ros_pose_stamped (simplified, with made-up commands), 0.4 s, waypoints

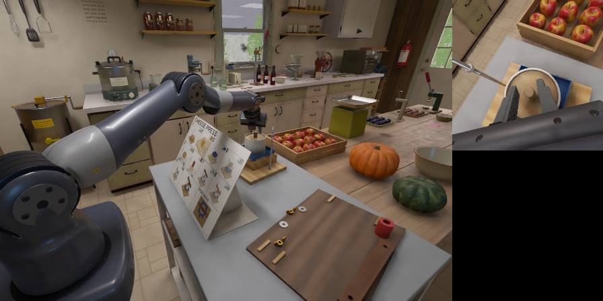R 789 368 182, 48 43 -77, 66 -75 0, 32. Base. Camera 206 -409 541, 43 79 -43, 88 -48 -1
pose: {position: {x: 0.7892, y: 0.3678, z: 0.1825}, orientation: {x: -0.878, y: -0.334, z: -0.320, w: 0.122}}
gripper: {position: 0.0316}
base: {forward: 0.0000, left: 0.0000, turn_left: 0.000}

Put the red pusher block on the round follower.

pose: {position: {x: 0.7618, y: 0.3220, z: 0.2260}, orientation: {x: -0.888, y: -0.312, z: -0.320, w: 0.107}}
gripper: {position: 0.0536}
base: {forward: 0.0000, left: 0.0002, turn_left: 0.000}
